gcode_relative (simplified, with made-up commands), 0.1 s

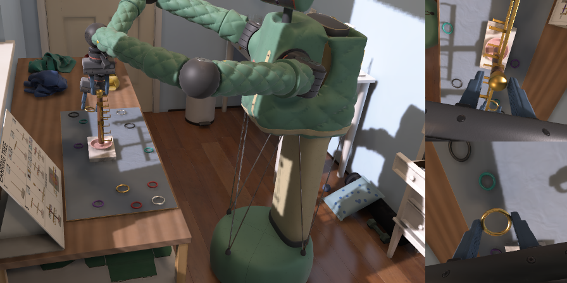R 826 -161 102, 23 -1 -97, -97 1 -23, 47. L 800 40 262, 0 0 -100, 100 -2 0, 38. Base. Camera 934 1677 973, -30 -82 -49, -95 30 8

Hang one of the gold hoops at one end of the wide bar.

T1 G91 G1 X-21.6 Y2.5 Z-2.3 A-0.1 B-4.3 C-0.1 S37.0
T2 G91 G1 X-0.7 Y7.9 Z11.8 A0.0 B0.0 C0.3 S62.3
M100 (base) 0.1 0.2 0.0
